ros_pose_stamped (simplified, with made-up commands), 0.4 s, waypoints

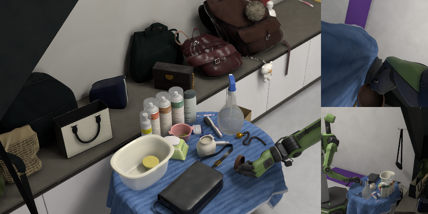R 350 -314 48, 78 -51 -37, 55 84 0, 0, tips 16 41 124, 16 53 126, 6 45 63, -10 43 55. Camera 804 958 1363, -10 -79 -60, -99 16 -5
pose: {position: {x: 0.3498, y: -0.3138, z: 0.0480}, orientation: {x: 0.237, y: 0.794, z: -0.160, w: 0.537}}
gripper: {position: 0.0000}
thumb: {thumb_x: 0.0157, thumb_y: 0.0408, thumb_z: 0.1237}
index: {index_x: 0.0164, index_y: 0.0526, index_z: 0.1257}
middle: {middle_x: 0.0062, middle_y: 0.0448, middle_z: 0.0629}
ring: {ring_x: -0.0102, ring_y: 0.0432, ring_z: 0.0552}

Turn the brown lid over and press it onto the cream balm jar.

pose: {position: {x: 0.3494, y: -0.3137, z: 0.0456}, orientation: {x: 0.241, y: 0.794, z: -0.160, w: 0.535}}
thumb: {thumb_x: 0.0182, thumb_y: 0.0539, thumb_z: 0.1187}
index: {index_x: 0.0190, index_y: 0.0384, index_z: 0.1199}
ring: {ring_x: -0.0101, ring_y: 0.0433, ring_z: 0.0551}
